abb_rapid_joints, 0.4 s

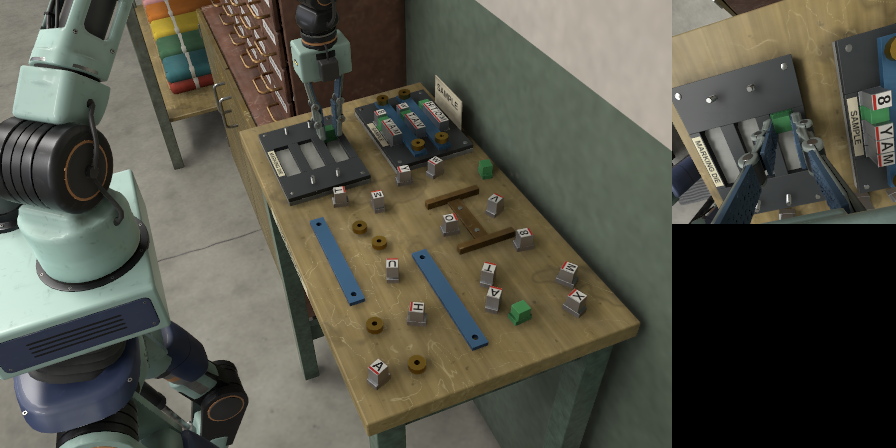R joints -50 46 -20 93 21 45 110, 465 314 906, -1 1 -100, 100 -1 -1, 20. Torso joints 408. Base. Camera 182 -706 1622, 19 71 -68, 94 -34 -9
MoveAbsJ [-50.1,45.7,-20.4,93.2,21.3,45.2,110.5], vmax, fine, tool0;
g_MoveTo 19.8;
Set_torso [408.2];
Set_base [0.0,0.0,0.0];

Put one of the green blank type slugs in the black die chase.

MoveAbsJ [-50.0,46.1,-20.2,93.1,21.5,44.8,110.5], vmax, fine, tool0;
g_MoveTo 15.4;
Set_base [-0.2,0.1,0.0];
